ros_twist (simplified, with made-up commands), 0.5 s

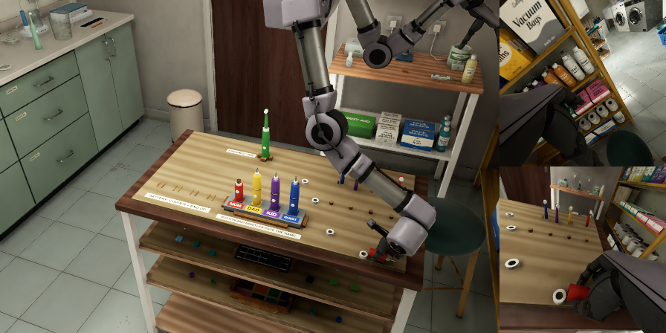R 335 -315 33, -35 4 -93, 33 94 -9, 10, tips 14 28 124, 22 64 125, 5 43 68, -11 40 60, -27 38 55. L 520 278 461, 0 0 -100, -100 0 0, 96, tips 15 12 123, 26 -105 124, 5 -106 125, -16 -106 122, -40 -102 103. Base. Camera 287 -1252 953, -28 77 -58, 94 35 0

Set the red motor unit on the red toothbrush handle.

right_twist: {linear: {x: 0.015, y: 0.014, z: 0.070}, angular: {x: 0.00, y: 0.00, z: 0.00}}
right_gripper: {position: 0.000}
right_thumb: {thumb_x: 0.000, thumb_y: 0.000, thumb_z: 0.000}
right_index: {index_x: 0.000, index_y: 0.000, index_z: 0.000}
right_middle: {middle_x: 0.000, middle_y: 0.002, middle_z: -0.007}
right_ring: {ring_x: 0.000, ring_y: 0.002, ring_z: -0.003}
right_little: {little_x: 0.000, little_y: 0.004, little_z: -0.006}
left_twist: {linear: {x: 0.000, y: 0.000, z: 0.000}, angular: {x: 0.00, y: 0.00, z: 0.00}}
left_gripper: {position: 0.096}
left_thumb: {thumb_x: 0.000, thumb_y: 0.000, thumb_z: 0.000}
left_index: {index_x: 0.000, index_y: 0.000, index_z: 0.000}
left_middle: {middle_x: 0.000, middle_y: 0.000, middle_z: 0.000}
left_ring: {ring_x: 0.000, ring_y: 0.000, ring_z: 0.000}
left_little: {little_x: 0.000, little_y: 0.000, little_z: 0.000}
cmd_vel: {linear: {x: 0.000, y: 0.000}, angular: {z: 0.000}}
